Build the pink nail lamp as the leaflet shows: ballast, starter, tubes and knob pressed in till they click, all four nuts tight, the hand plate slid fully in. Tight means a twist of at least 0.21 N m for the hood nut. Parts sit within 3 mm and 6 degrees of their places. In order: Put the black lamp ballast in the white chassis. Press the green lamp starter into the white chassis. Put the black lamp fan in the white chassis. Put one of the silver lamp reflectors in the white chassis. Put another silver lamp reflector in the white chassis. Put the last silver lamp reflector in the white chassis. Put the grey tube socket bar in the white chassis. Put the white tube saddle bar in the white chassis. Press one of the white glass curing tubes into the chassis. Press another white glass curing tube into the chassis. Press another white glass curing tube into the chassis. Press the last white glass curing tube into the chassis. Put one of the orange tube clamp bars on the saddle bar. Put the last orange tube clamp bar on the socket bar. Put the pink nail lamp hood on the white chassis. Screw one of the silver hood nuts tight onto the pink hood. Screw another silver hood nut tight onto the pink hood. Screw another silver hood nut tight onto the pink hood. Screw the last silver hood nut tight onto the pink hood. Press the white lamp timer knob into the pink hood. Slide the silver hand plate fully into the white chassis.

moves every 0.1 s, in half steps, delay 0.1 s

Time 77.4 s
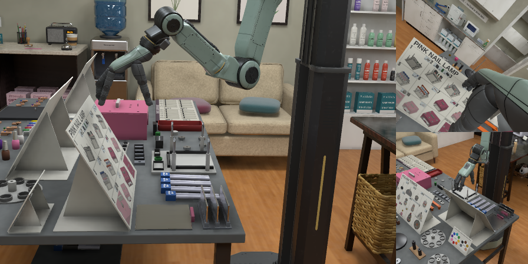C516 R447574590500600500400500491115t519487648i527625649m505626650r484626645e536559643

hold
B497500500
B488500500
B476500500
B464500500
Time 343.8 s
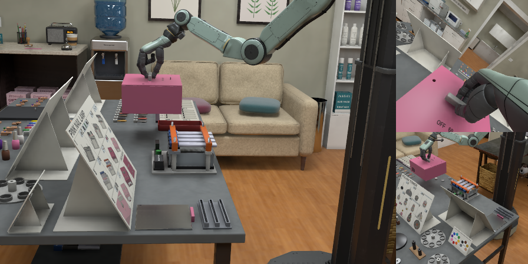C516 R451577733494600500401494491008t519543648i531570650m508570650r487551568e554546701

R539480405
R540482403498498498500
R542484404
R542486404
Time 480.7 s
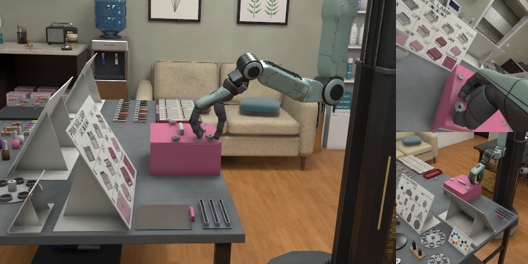C516 R509609630500600500401500517038t519526649i527583650m505583650r484583645e615574665

R485500488
R483500492t502509499
R480498496t501510499
R480498500t500512498
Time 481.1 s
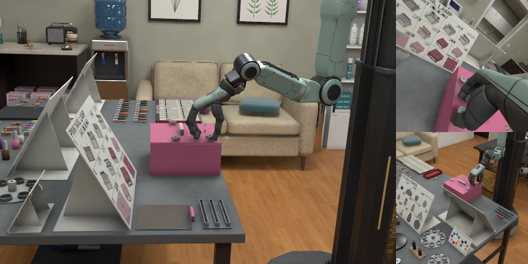C516 R507609627500600500401500517041t520523649i527583650m505583650r484583645e611574664

R480500504t498512498
R481500508t496511498
R485500513t495508499
R490500515t494504499
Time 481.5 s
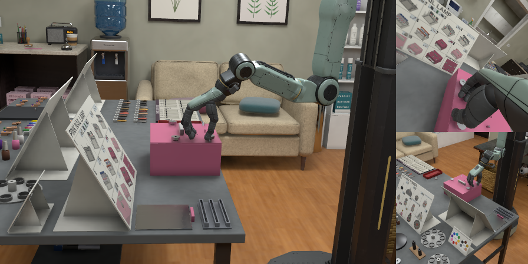C516 R503609627500600500401500517030t524533648i527583650m505583650r484583645e608574662

R494502518t494499500
R496500516t496496501
R498500516t498494501
R502502516t498493501
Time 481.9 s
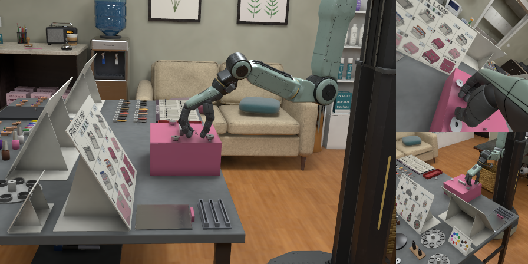C516 R501609630500600499401500517026t518538647i527583650m505583650r484583645e608574662

R508502517t499492501
R513500513t500492501
R515502510t501491501
R516502506t501490502
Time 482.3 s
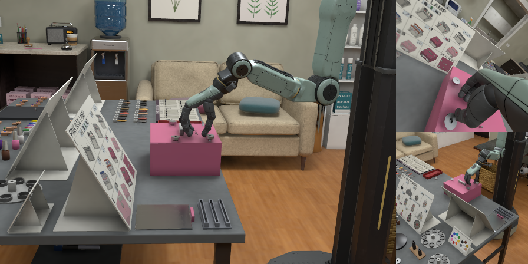C516 R501609634500600500401500517029t517535647i527583650m505583650r484583645e610574663

R518502504t502490502
R520502500t503489502
R521502494t504490502
R517502490t505492501
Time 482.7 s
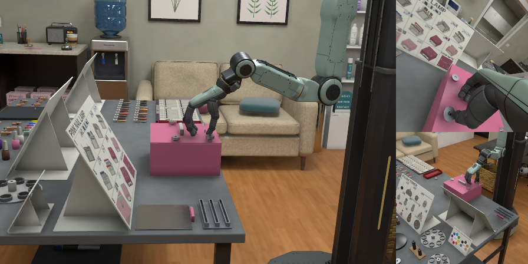C516 R505609636500600500401500517034t516530648i527583650m505583650r484583645e613574665

R515502487t506496501
R511500485t506499500
R508500483t505502500
R504500482t503505500
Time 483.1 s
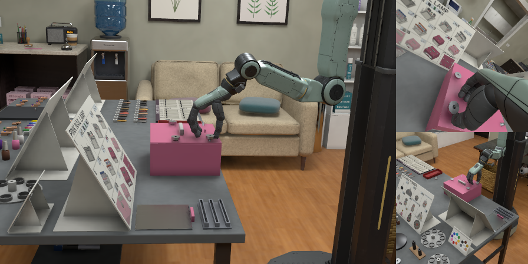C516 R508609633500600500401500517042t519522650i527583650m505583650r484583645e615574665

R502500484t502506499
R498500484t502507499
R494500483t502508499
R487498485t501508499
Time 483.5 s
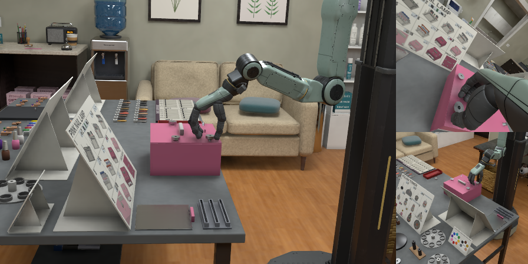C516 R509609630500600500401500517040t521524649i527583650m505583650r484583645e615574665

R485498488t501509499
R483500492t500510499
R480500496
R480498500t498511498
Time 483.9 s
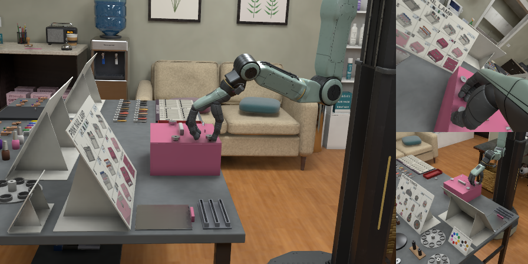C516 R507609627500600500401500517038t522525649i527583650m505583650r484583645e611574664

R482498504t497510498
R483500510t495508498
R485500515
R488500515t494501499
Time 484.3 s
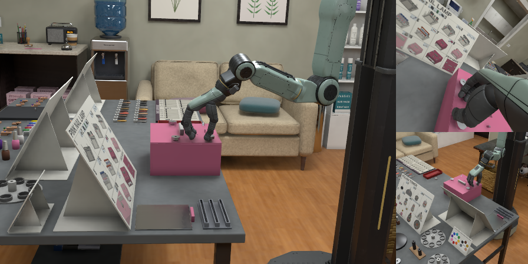C516 R503609627500600499401500517029t524535648i527583650m505583650r484583645e609574662

R492502515t494497500
R496502518t495495501
R500500518t497493501
R504500517t497492502
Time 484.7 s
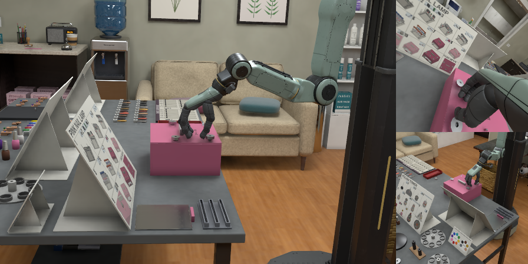C516 R500609630500600499401500517026t519538647i527583650m505583650r484583645e608574662

R508502517t498491502
R513502515t498490502
R515504511t499490501
R517504508t500489501
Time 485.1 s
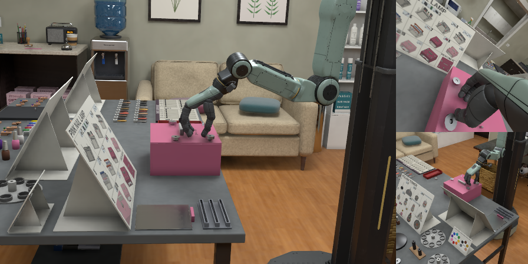C516 R501609634500600500401500517029t517535648i527583650m505583650r484583645e610574663

R520502504t501489501
R520502498t503490502
R519502494t504492502
R517502492t505494501
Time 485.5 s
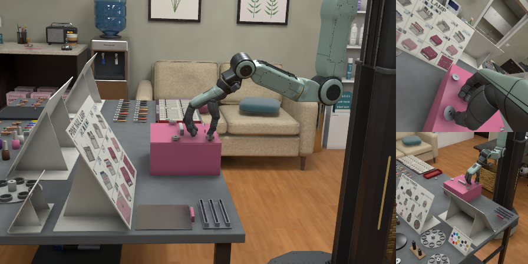C516 R505609635500600500401500517036t515528648i527583650m505583650r484583645e613574665

R513500489t506498501
R511500485t506501500
R508500485t504504500
R504500484t503505499
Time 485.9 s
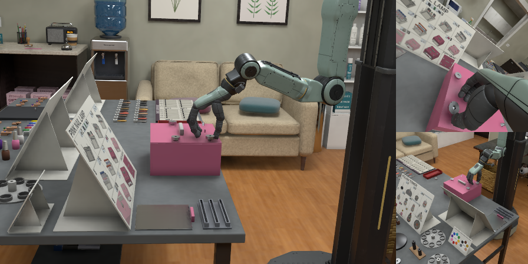C516 R508610633500600500401500517042t519522650i527583650m505583650r484583645e615574666

R502500484t503506499
R499500488t503508499
Rt502508499
Rt501508499
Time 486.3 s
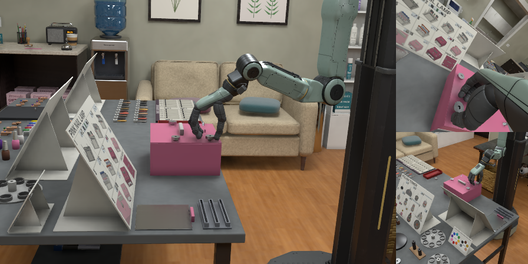C516 R509610630500600500401500517040t521524649i527583650m505583650r484583645e615574665

Rt501509499
Rt500510499
R495498493t500510499
R491498489t500511499
R485500487
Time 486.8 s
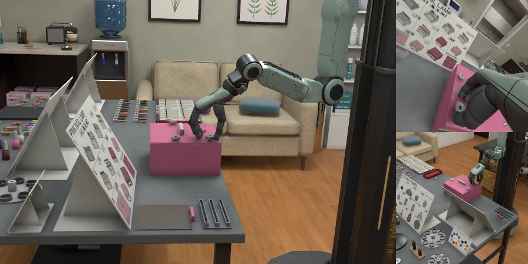C516 R509610629500600500401500517038t519526649i527583650m505583650r484583645e615574665

R483500488t501512498
R481498492
R478498498t500513497
R478500502t498512497
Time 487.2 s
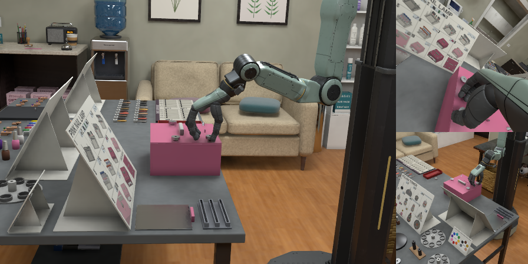C516 R506610626500600500401500517035t523529649i527583650m505583650r484583645e612574664

R481500506t496509498
R483500510t495504499
R487500513t495500500
R490500515t495497500
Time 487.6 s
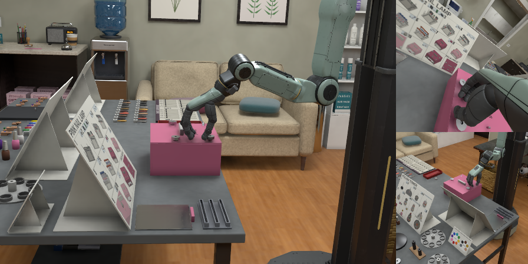C516 R502610628500600500401500517024t521539647i527583650m505583650r484583645e608574662

R492500515t496495501
R494502516t496493501
R498502518t496491502
R504502518t498490502
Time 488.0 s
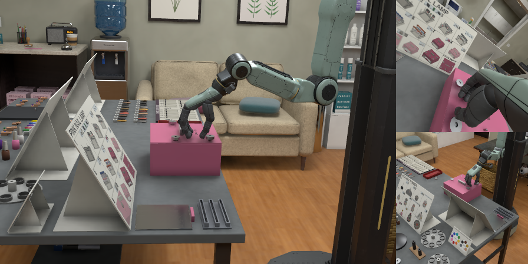C516 R500610631500600500401500517026t518538647i527583650m505583650r484583645e608574662

R509500515t499490502
R513502513t500490501
R515504511t500489501
R519504508t500488501
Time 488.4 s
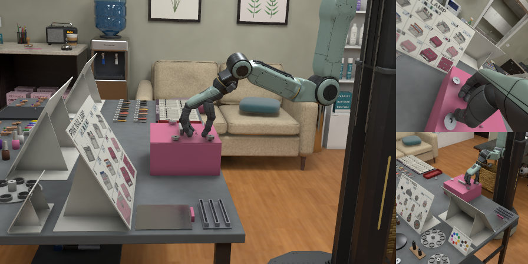C516 R502609634500600500401500517029t517535648i527583650m505583650r484583645e610574663

R520502504t501488502
R520502498t503489502
R521502494t504492501
R517502492t506495501
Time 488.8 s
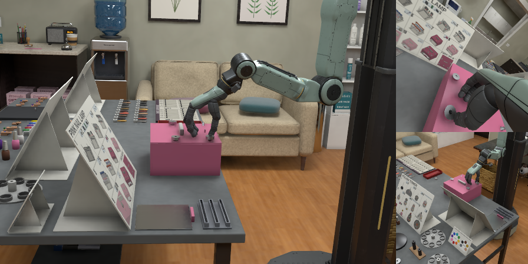C516 R505610635500600500401500517039t515525649i527583650m505583650r484583645e613574665

R513500489t506498501
R511500487t506502500
R508500485t503505500
R504500482t502506500
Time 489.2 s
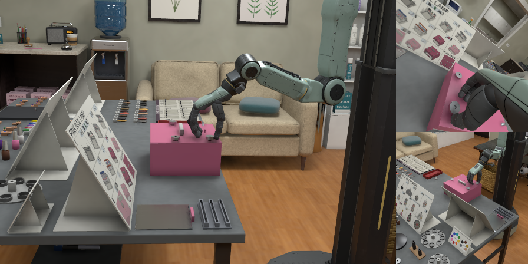C516 R509610633500600500401500517042t520522650i527583650m505583650r484583645e615574666

R500500482t502507500
R496500483t502508499
R494500483t501508499
R489500487t501509498
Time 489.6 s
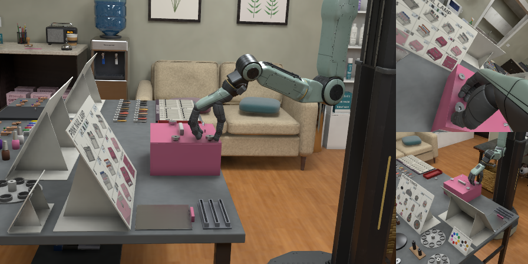C516 R509610629500600500401500517040t521524650i527583650m505583650r484583645e615574665

R485500490t501509498
R481498492t500510498
R480498496t499510498
R480500500t498510498
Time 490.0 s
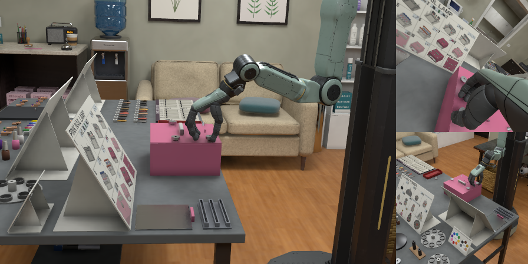C516 R506610627500600500401500517037t523527649i527583650m505583650r484583645e612574664

R479500506t496509498
R483498510t495507499
R487500513
R488500515t494501500
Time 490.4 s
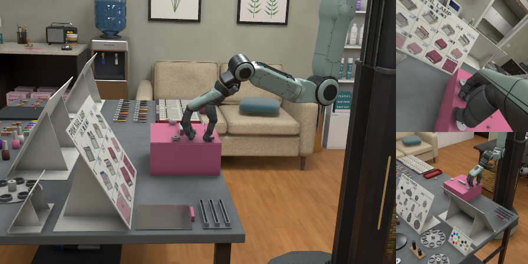C516 R502610627500600499401500517028t523536647i527583650m505583650r484583645e609574662

R492500517t494497500
R496502518t494495501
R500502518t495493501
R504502518t497491502
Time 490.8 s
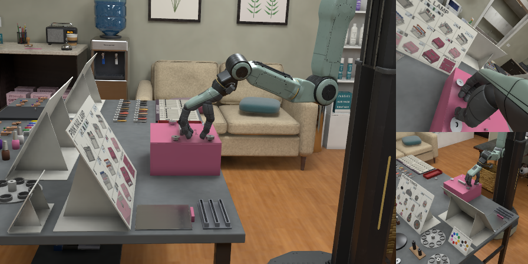C516 R500610631500600499401500517026t518538647i527583650m505583650r484583645e608574662

R508502517t498490502
R513502515t498489502
R515504513t499489502
R517504508t500488501
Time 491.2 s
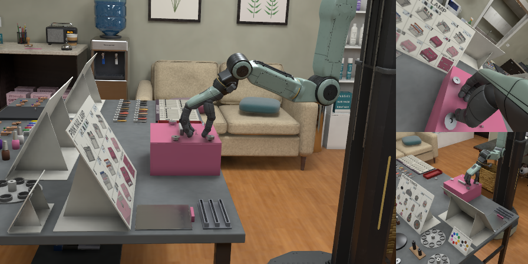C516 R502610634500600500401500517029t516535648i527583650m505583650r484583645e610574663

R520504504t502489501
R520504500t504490501
R518502496t505493501
R517500492t506495501
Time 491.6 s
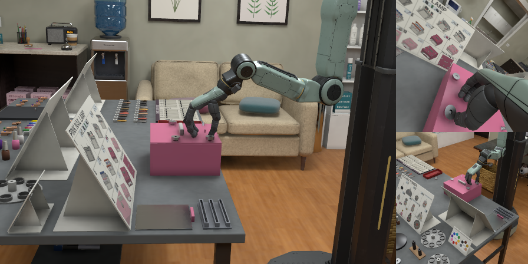C516 R505610635500600500401500517038t515526649i527583650m505583650r484583645e613574665

R515500489t506498501
R511502485t506500500
R508500485t506503500
R504500484t504505500
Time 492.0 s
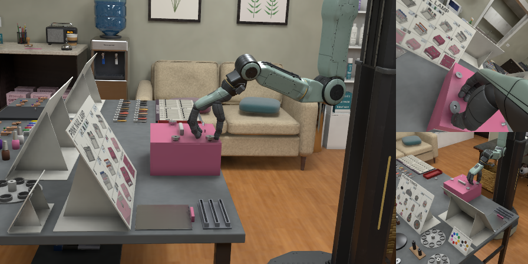C516 R508610633500600500401500517042t520522649i527583650m505583650r484583645e616574666

R502500484t502506500
R499500490t502507499
Rt501508499
Rt501509499
